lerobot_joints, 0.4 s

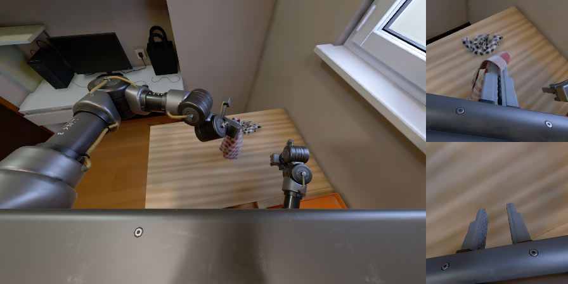R joints -2 -4 20 111 -15 -96 3, 420 -338 133, 21 -4 -98, -14 -99 1, 29. L joints 78 7 -93 113 -58 -58 138, 508 -94 371, 61 -48 -62, -61 -79 2, 2. Torso joints 943. Base. Head 0 58. Camera 119 -1 845, 53 0 -85, 0 -100 0
{"right_j1.pos": -1.7, "right_j2.pos": -4.4, "right_j3.pos": 19.8, "right_j4.pos": 111.2, "right_j5.pos": -15.4, "right_j6.pos": -96.3, "right_j7.pos": 2.7, "right_grip.pos": 26, "left_j1.pos": 77.8, "left_j2.pos": 7.1, "left_j3.pos": -92.5, "left_j4.pos": 113.0, "left_j5.pos": -57.7, "left_j6.pos": -57.6, "left_j7.pos": 138.1, "left_grip.pos": 2, "t1.pos": 943.4, "forward.pos": 0.0, "left.pos": 0.0, "turn_left.pos": 0.0, "pan.pos": 0.0, "tilt.pos": 58.1}

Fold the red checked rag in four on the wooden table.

{"right_j1.pos": -1.0, "right_j2.pos": -3.8, "right_j3.pos": 17.0, "right_j4.pos": 110.1, "right_j5.pos": -15.9, "right_j6.pos": -96.2, "right_j7.pos": 4.0, "right_grip.pos": 26, "left_j1.pos": 73.3, "left_j2.pos": 10.0, "left_j3.pos": -97.8, "left_j4.pos": 107.3, "left_j5.pos": -49.6, "left_j6.pos": -55.0, "left_j7.pos": 129.2, "left_grip.pos": 4, "t1.pos": 943.4, "forward.pos": 0.0, "left.pos": 0.0, "turn_left.pos": 0.0, "pan.pos": 0.0, "tilt.pos": 58.1}
